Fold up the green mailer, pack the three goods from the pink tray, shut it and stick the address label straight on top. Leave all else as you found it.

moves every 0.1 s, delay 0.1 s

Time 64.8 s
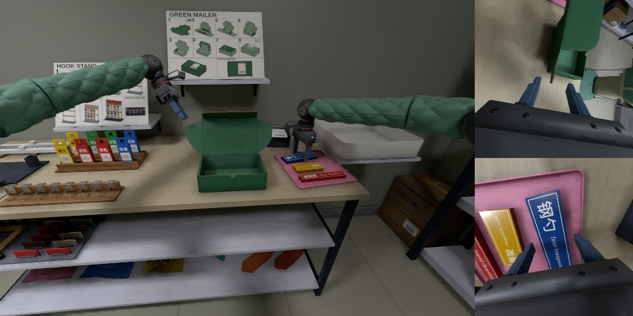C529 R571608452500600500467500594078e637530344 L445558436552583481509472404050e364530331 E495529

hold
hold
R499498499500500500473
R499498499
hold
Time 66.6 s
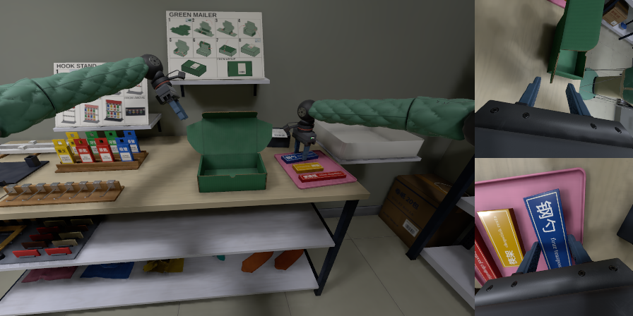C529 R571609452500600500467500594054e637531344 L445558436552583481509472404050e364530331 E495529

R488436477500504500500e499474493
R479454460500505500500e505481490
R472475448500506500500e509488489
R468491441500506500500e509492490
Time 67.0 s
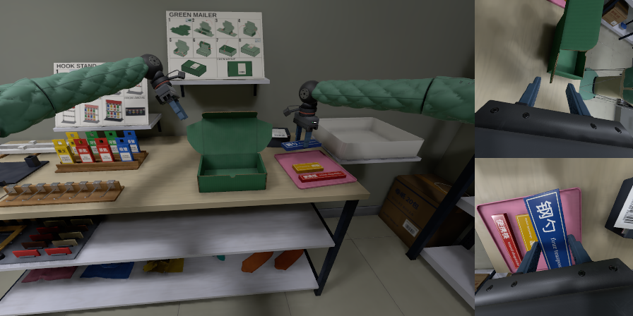C529 R567587443500600501472499596054e641520339 L445558436552583481509472404050e363530331 E495529

R463499441499506500500e505495494
R457499445499506500500e498496500
R447499457499505500500e483494512
R439500470499505500500e469492522
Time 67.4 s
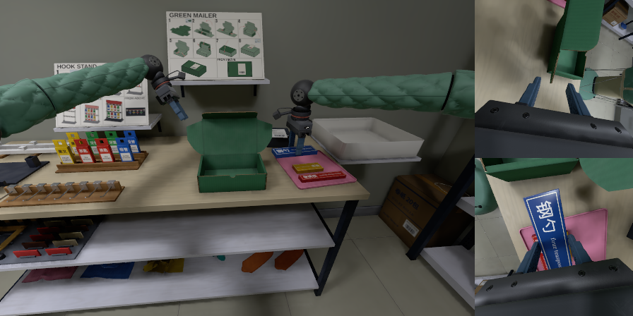C529 R552585419500600501481499598054e645516333 L445559436552583481509472404050e363531332 E495529

R431501483499506500500e456492531
R429501491500506500500e449494534
R429500494500504500500e445495534
R430500494500503501500e443497532
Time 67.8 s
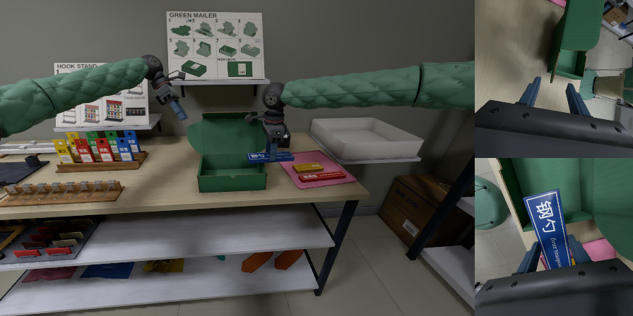C529 R525586410501600500489500599054e631511342 L445559436552583481509472404050e364531332 E495529

R431499495e442499530
R436499495e444501526
R460498497500500500500
R487499498
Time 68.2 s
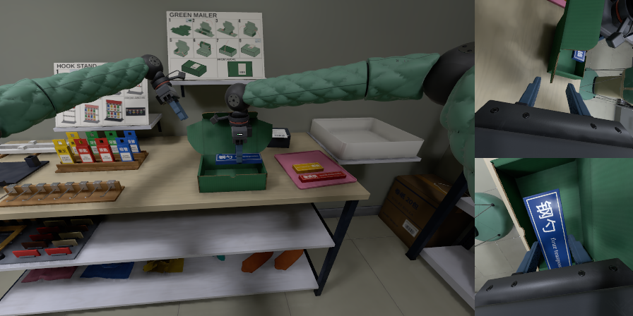C529 R499587408500600500492500600054e608508353 L445559436552583481509472404050e364530332 E495529

hold
hold
hold
hold
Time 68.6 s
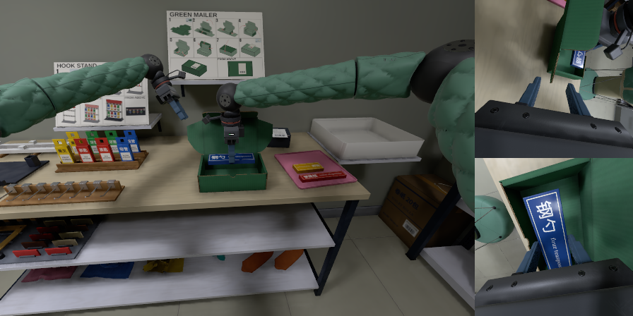C529 R493586408500600500492500600054e605507354 L446558436552583481509472404050e364530332 E495529

R501499500
R502499500
hold
hold
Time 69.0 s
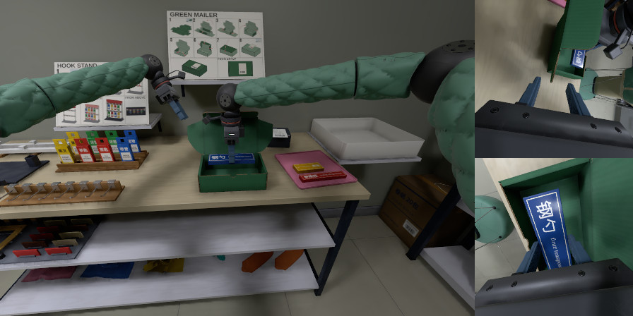C529 R493587408500600500491500600054e605507354 L445558436552583481509472404050e364530332 E495529

hold
L501498499
R501509499
R501528499
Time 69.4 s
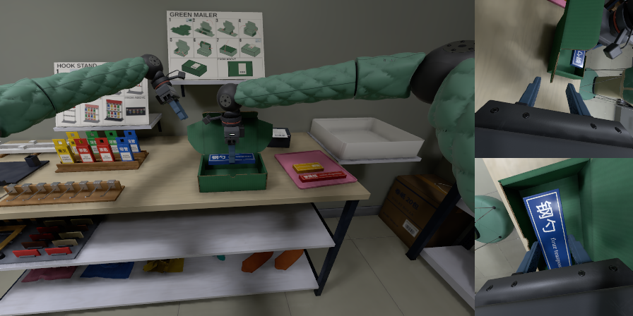C529 R493587408500600500491500600054e606507354 L445558436552583481509472404050e364530332 E495529

R501544499e494525512
R501547499e492525512
R501538499e493524511
R501521499e494517508
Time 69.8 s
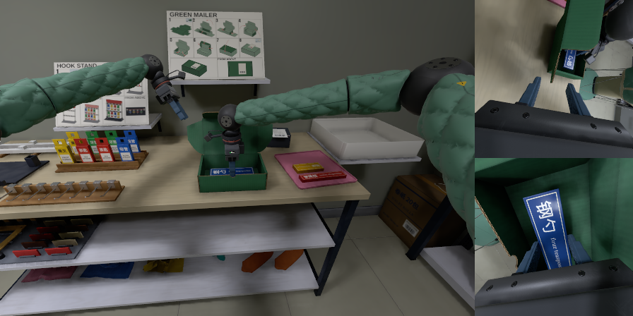C529 R493605408501600500491500600054e605514357 L445558436552583481509472404050e364530332 E495529

R500508498500500500516
hold
hold
hold
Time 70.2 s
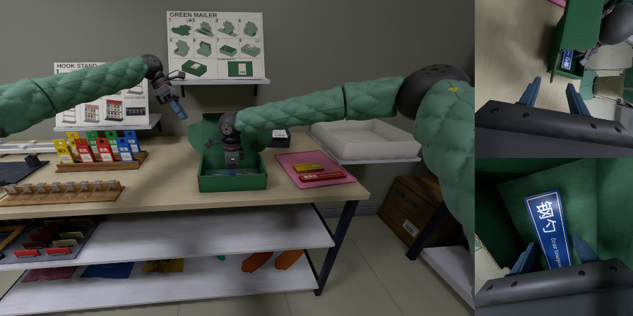C529 R493609408501600500492500600070e604518358 L445558436552583481509472404050e364530332 E495529

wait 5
R501498499
hold
hold
hold
R503471499
R507446499e505482492
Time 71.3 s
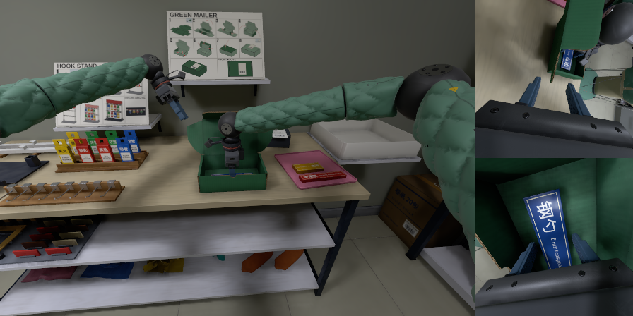C529 R493609408501600500491501600070e604518358 L445558436552583481509472404050e364530332 E495529

R523440500e517479486
R540454501500499500506e530489483
R556473503e540501481
R564490504500498500500e544508480
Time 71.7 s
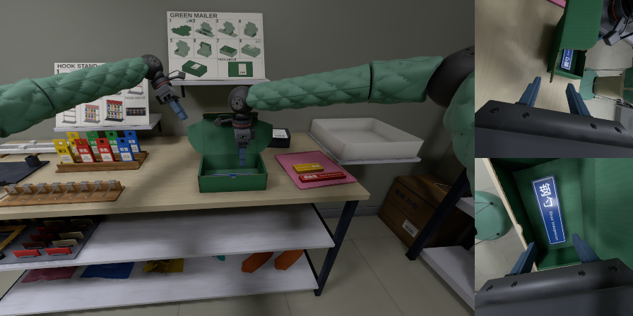C529 R502589408501600500491500600070e613509351 L446558436553583481509472404050e364530332 E495529

R568498504500497500500e545512479
R568498503500497500500e544512477
R567498504500498500500e540515478
R565499506500498500500e535517480
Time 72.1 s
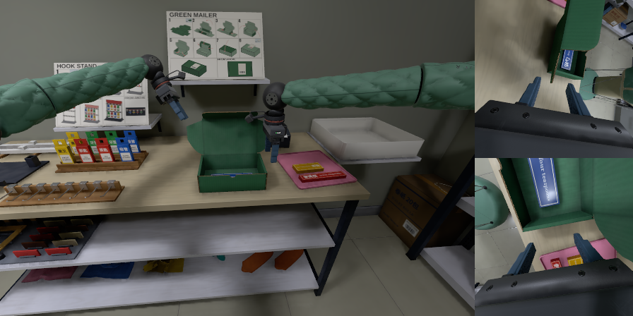C529 R532586411500600500487500599076e634511340 L445558436552583481509472404050e364530332 E495529

R564499513500497499500e529515482
R561500521500497499500e520514488
R558503529500497499500e513515494
R551511531500498500500e506516501
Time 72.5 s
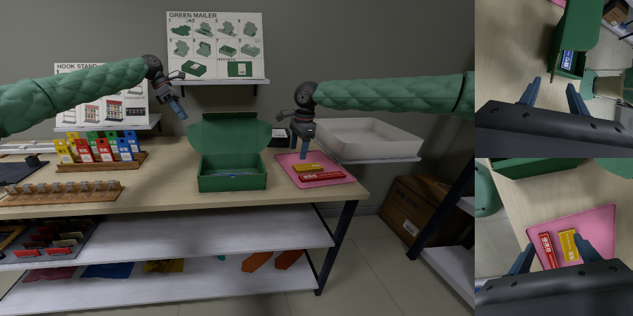C529 R559586419500600500483500599076e649517331 L445558436552583481509472404050e364531332 E495529

R537531525e501520507
R522545515501499499500e498524511
R509534506501499499500e495517511
R502511501
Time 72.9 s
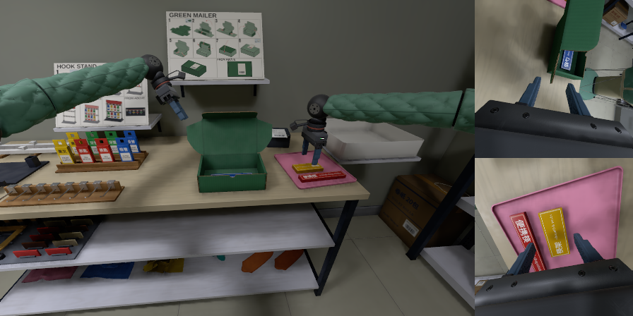C529 R573601428500600500481500598076e652524330 L445558436552583481509472404050e364530332 E495529

hold
hold
hold
hold
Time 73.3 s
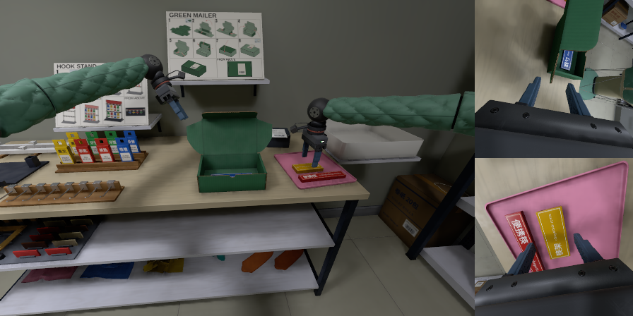C529 R574602428500600500481500598076e653525330 L445558436552583481509472404050e364530332 E495529

R498499500
R497498500
hold
hold
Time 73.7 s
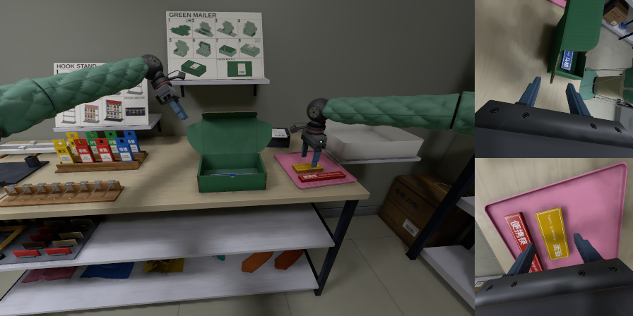C529 R573602429500600500481500598076e652525330 L445558436552583481509472404050e364530332 E495529

hold
R500508499
R501517500
R501517500
R500510499
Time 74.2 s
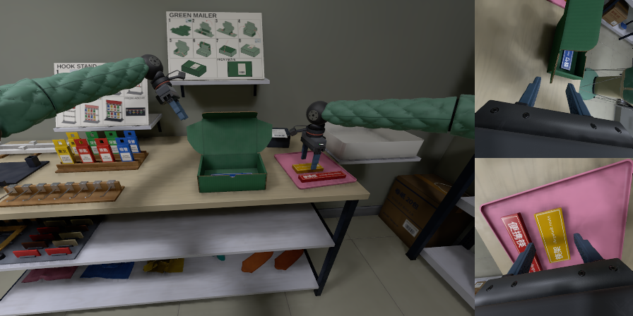C529 R573604429500600500481500598076e652527331 L445558436552583481509472404050e364530332 E495529

R499504498
hold
hold
R500498499500500500473
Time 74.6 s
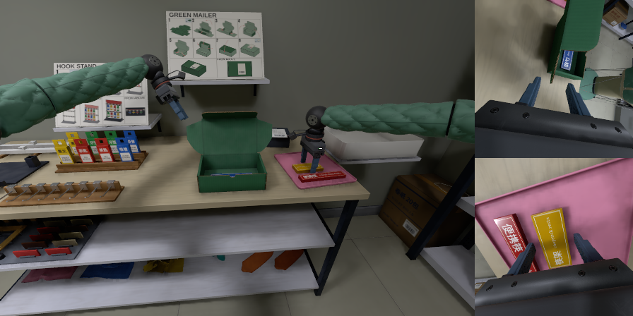C529 R573609429500600500481500598076e652528331 L445558436552583481509472404050e364530332 E495529

hold
hold
hold
hold
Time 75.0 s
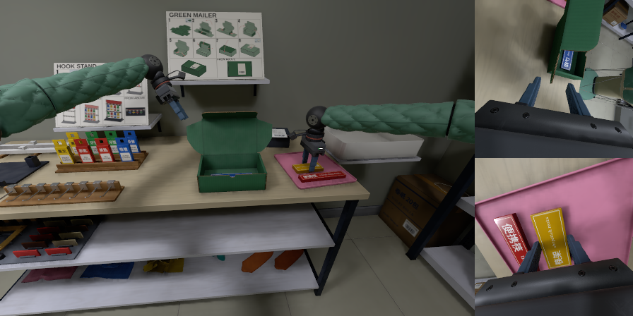C529 R574609429500600500481500598051e652529331 L445558436552583481509472404050e364530332 E495529

hold
hold
hold
R499497499
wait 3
R498469498e493488503
R494443495500501500500e493479500
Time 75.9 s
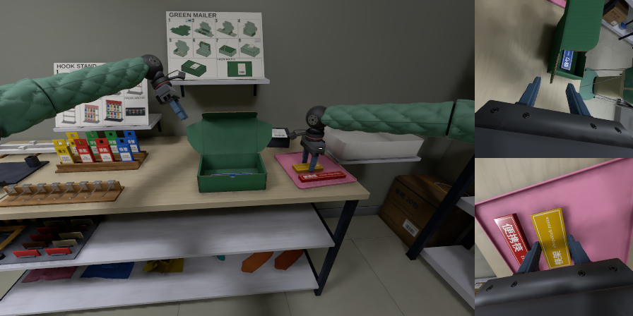C529 R574608429500600500481500598051e652528331 L445558436552583481509472404050e364530332 E495529

R479438484500502500500e491478501
R464454473500503500500e488482505
R449475469500503500500e482486512
R441490469500503500500e476490518
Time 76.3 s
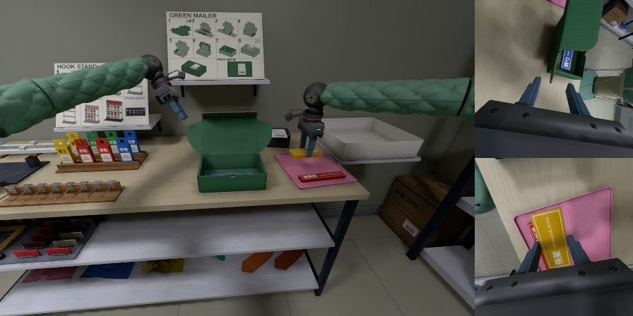C529 R563586421500600501484499599051e651519329 L445558436552583481509472404050e363531332 E495529

R436499475499502500500e468492525
R432500481499502500500e459491531
R431499489500503500500e453492534
R429499492500503500500e448494535
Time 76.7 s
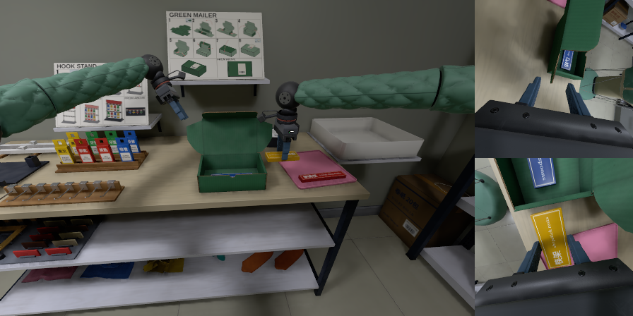C529 R540586412500600500487500599051e641513336 L445558436552583481509472404050e364530332 E495529

R430500494500502500500e445496534
R429500494500502500500e442497533
R429500495e441499530
R434499495e442501527
